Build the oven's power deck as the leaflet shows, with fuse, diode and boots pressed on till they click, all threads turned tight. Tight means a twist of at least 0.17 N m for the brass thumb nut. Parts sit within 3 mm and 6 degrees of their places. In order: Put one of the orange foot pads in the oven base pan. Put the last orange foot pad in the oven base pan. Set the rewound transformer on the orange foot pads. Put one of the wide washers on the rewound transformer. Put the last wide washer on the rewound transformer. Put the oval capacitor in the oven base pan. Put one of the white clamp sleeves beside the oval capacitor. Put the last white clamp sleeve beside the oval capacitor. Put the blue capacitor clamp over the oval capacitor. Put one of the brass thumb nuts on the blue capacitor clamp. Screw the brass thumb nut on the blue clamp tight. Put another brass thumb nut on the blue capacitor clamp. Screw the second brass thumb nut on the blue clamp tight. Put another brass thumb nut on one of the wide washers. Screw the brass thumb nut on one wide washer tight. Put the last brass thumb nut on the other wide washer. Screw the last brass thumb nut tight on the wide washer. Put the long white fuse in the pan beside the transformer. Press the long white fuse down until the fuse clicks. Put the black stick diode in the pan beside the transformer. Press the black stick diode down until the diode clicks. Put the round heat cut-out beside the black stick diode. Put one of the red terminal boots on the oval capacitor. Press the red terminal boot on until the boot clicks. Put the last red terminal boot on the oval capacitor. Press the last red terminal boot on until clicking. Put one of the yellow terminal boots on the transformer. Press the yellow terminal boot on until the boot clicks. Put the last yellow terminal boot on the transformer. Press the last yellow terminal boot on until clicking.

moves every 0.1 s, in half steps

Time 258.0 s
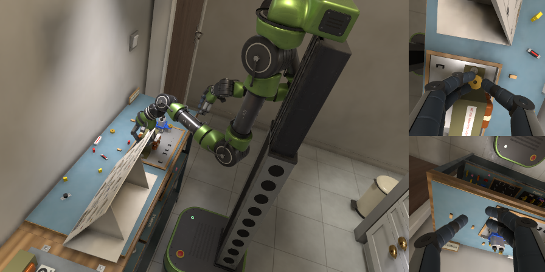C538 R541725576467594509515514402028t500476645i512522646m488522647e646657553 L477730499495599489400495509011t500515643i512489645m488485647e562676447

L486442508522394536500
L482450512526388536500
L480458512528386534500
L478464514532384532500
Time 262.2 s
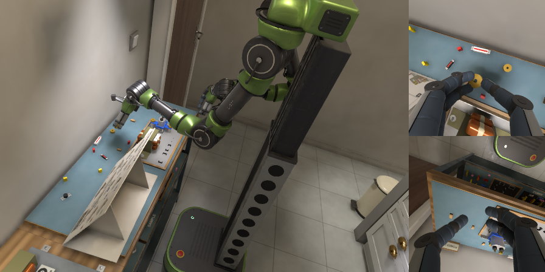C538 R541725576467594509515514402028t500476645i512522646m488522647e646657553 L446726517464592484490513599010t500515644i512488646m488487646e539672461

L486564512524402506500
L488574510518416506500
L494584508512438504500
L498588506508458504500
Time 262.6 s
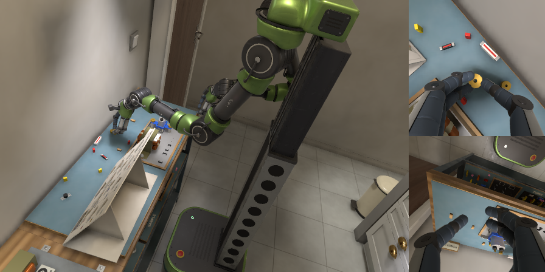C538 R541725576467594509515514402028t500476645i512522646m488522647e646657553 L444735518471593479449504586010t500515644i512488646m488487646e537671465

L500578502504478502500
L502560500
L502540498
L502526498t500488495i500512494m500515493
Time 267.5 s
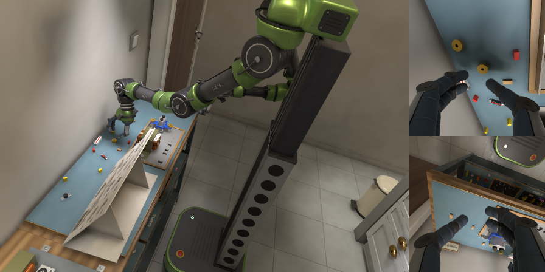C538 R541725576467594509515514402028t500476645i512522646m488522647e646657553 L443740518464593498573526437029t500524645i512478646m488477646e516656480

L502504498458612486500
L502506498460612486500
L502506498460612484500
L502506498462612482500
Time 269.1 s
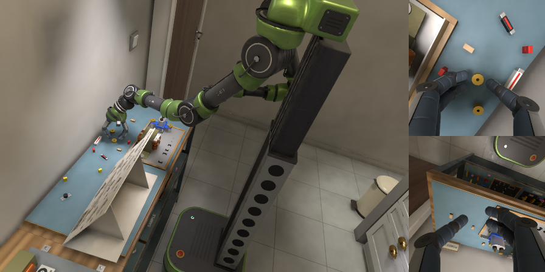C538 R541725576467594509515514402028t500476645i512522646m488522647e646657553 L443745518500599487402498480029t500524645i512478646m488477646e524662477

hold
hold
hold
hold
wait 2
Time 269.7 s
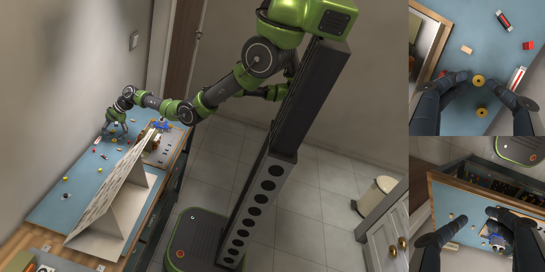C538 R541725576467594509515514402028t500476645i512522646m488522647e646657553 L443746518502599486401500485029t500524645i512478646m488477646e523662477

hold
hold
L502500500
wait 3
L500510500
L498520500
L496526502
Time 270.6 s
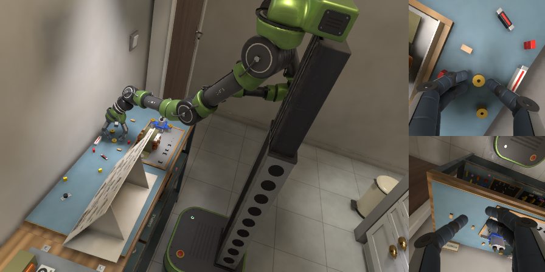C538 R541725576467594509515514402028t500476645i512522646m488522647e646657553 L443747518502599486401500485029t500524645i512478646m488477646e522661478

L494524502
L496518500
L498514500
hold
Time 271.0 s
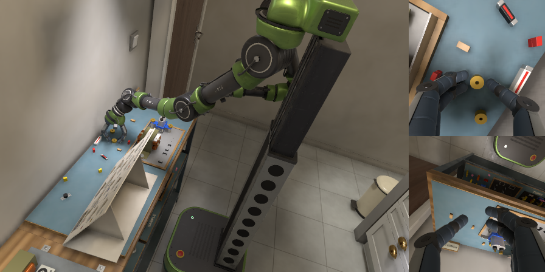C538 R541725576467594509515514402028t500476645i512522646m488522647e646657553 L442751518502599486401500485029t500524645i512478646m488477646e520659480

hold
hold
Lt500496500i500504500m500503500
Lt500495500m500504500
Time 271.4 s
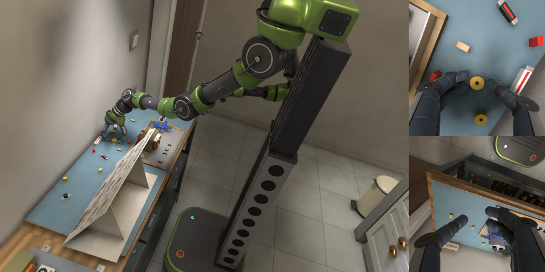C538 R541725576467594509515514402028t500476645i512522646m488522647e646657553 L442751518502599487401500485028t500523645i512478646m488477646e519658480

Li500505500
Lt500495500i500505500
Lt500495500i500504500m500504500
Lt500495500i500505500m500505500
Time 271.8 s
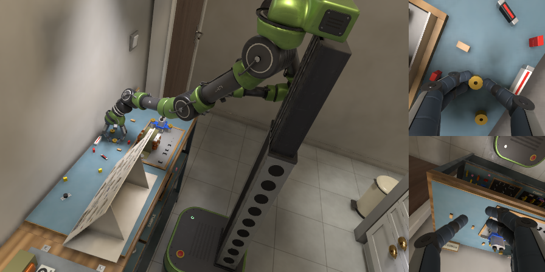C538 R541725576467594509515514402028t500476645i512522646m488522647e646657553 L442751518503599487401501486020t500518646i512483647m488478646e519658480

Lt500497499i500503499m500503500
Lt500490495i500509496m500509497
Lt500482491i500515493m500515495
Lt500481491i500517493m500516495
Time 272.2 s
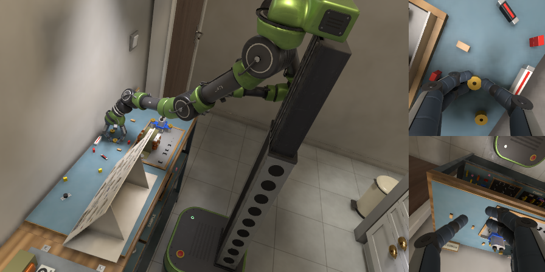C538 R541725576467594509515514402028t500476645i512522646m488522647e646657553 L442751518503599487401501485014t500514644i512484646m488482645e519658480

Li500519493m500513496
hold
hold
L500490498
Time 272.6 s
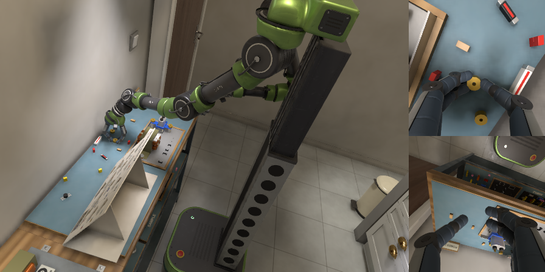C538 R541725576467594509515514402028t500476645i512522646m488522647e646657553 L442751518502599487401500485013t500513644i512485646m488482645e519658480

L502476496
L504452492498502500500
L512432484498506498500
L528422468498522496500
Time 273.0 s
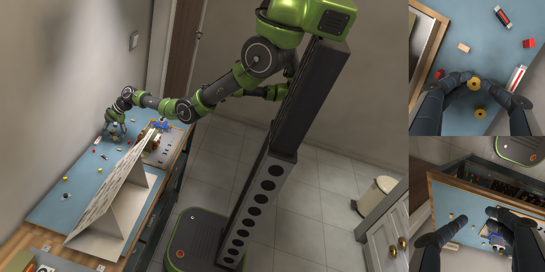C538 R541725576467594509515514402028t500476645i512522646m488522647e646657553 L442746518502599486401500486013t500513644i512485646m488482645e522661478

L548420452498540494500
L572428439498558494500
L595436431500566494500
L617450429500566498500
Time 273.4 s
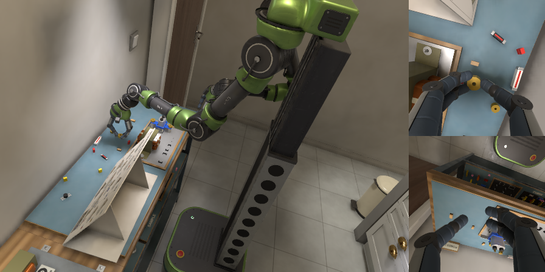C538 R541725576467594509515514402028t500476645i512522646m488522647e646657553 L449736511502599485400503506013t500513644i512485646m488482645e536670465

L631466433502558500500
L634494443502542504500
L628524455504526504500
L598552469504512504500
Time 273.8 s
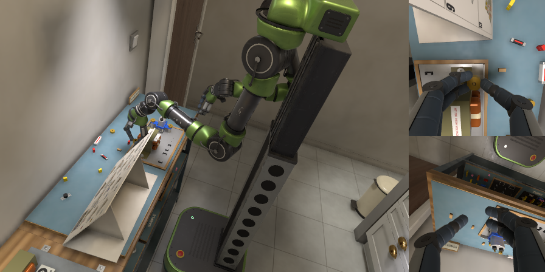C538 R541725575467594509515514402028t500476645i512522646m488522647e646657553 L470732501496599486407502536013t500513644i512485646m488482645e557676450

L562568482
L530566490t500484493i500518491
L512554496
L504532498
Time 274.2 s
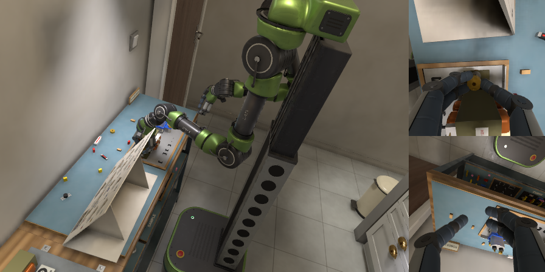C538 R541725575467594509515514402028t500476645i512522646m488522647e646657553 L478742499495599487407500537013t500513644i512486646m488482646e563676445

hold
hold
hold
hold
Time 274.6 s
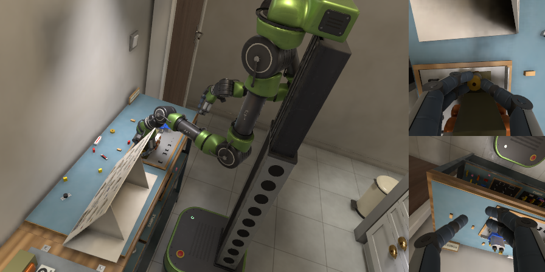C538 R541725576467594509515514402028t500476645i512522646m488522647e646657553 L478744499495599487407500537012t500513644i512486645m488482646e563676445

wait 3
L500500500
L498500500
hold
hold
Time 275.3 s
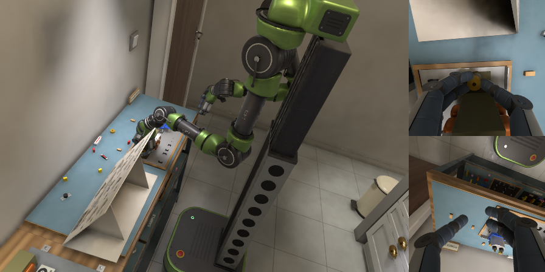C538 R541725576467594509515514402028t500476645i512522646m488522647e646657553 L478744499495599487407500537012t500513644i512486645m488482646e563676445

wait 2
L498500500
L496502500
L496504498
L498504498
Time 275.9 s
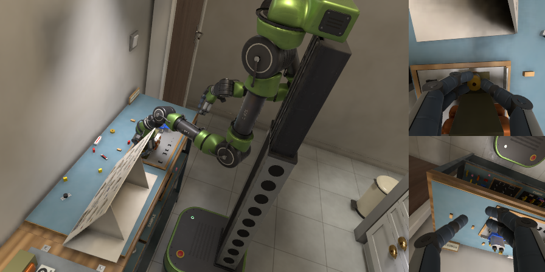C538 R541725576467594509515514402028t500476645i512522646m488522647e646657553 L477744499495599487407500537012t500513644i512486645m488482646e563676446

L500506498
L500508500
L502510500
L502508500
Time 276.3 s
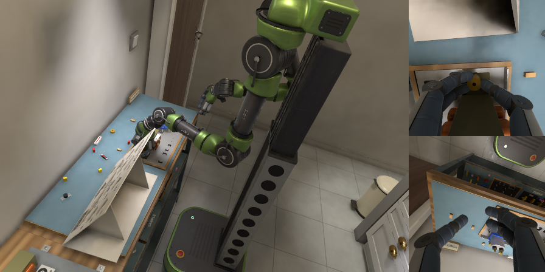C538 R541725576467594509515514402028t500476645i512522646m488522647e646657553 L477746499495599487407500537012t500513644i512486645m488482646e562676446

L502506498
hold
hold
hold
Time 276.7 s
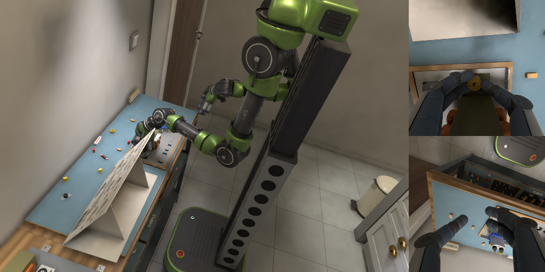C538 R541725576467594509515514402028t500476645i512522646m488522647e646657553 L477746499495599487407501537013t500514644i512486645m488483645e562676446

Lt500484493i500516493m500513495
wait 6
L502498498500502502500t500485494i500515494m500511496
hold
L502498498500504500500t500486494i500514494m500510496
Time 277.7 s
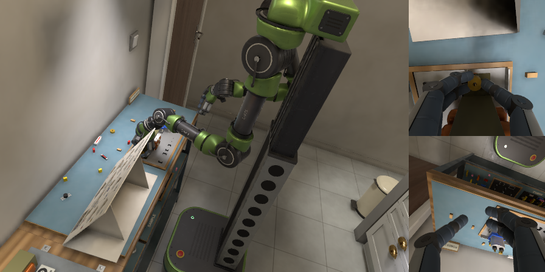C538 R541725576467594509515514402028t500476645i512522646m488522647e646657553 L477746499495599487408500538013t500515645i512486645m488483645e563676446

Lt500489496i500510496m500507498
Lt500496499i500503499m500502500
Lt500501500i500499500m500499500
Lt500502500i500498500m500498500
L502500500t500503500i500497500m500497500
